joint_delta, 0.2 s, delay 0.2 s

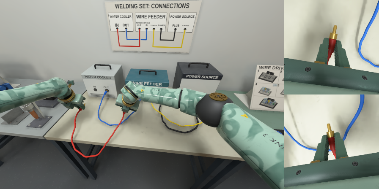R joints 93 -3 -97 60 -127 67 -118, 621 98 88, 40 27 -88, -11 -94 -33, 15. L joints 97 50 -101 75 100 -67 42, 645 364 84, 38 -2 -93, -9 -100 -1, 14. Torso joints 295. Base. Camera 172 1 526, 81 0 -59, 0 -100 0

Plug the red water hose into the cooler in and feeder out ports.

R493497503489505491490485 L494498502491503505487486 B500500500
